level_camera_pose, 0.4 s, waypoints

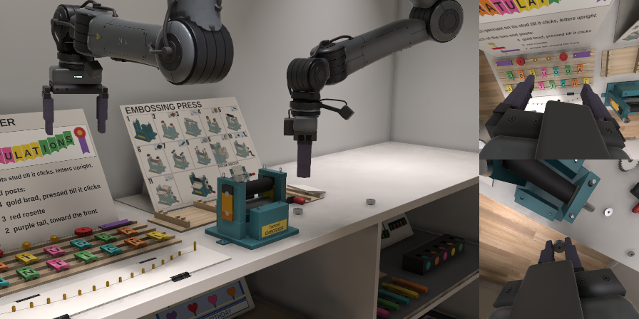R 143 262 1182, -1 100 0, 11 0 99, 24. L -336 160 1120, -7 99 7, 88 3 46, 94. Base. Camera 413, 0 20 98, 100 -1 0
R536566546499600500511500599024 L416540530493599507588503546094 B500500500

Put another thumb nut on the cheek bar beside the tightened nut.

R523560544500600500439500579000
